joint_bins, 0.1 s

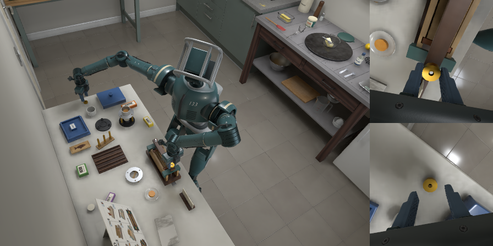R joints 75 87 -95 58 -80 73 -150, 319 -702 56, -1 0 -100, -87 -49 1, 46. L joints 133 27 -138 125 -68 52 153, 353 134 153, 0 0 -100, -98 20 0, 29. Torso joints 405. Base. Camera 981 613 1449, -53 -37 -76, -65 76 9

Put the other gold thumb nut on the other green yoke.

122 125 126 124 133 122 124 93 128 128 128 128 128 128 128 37 128 128 128 128
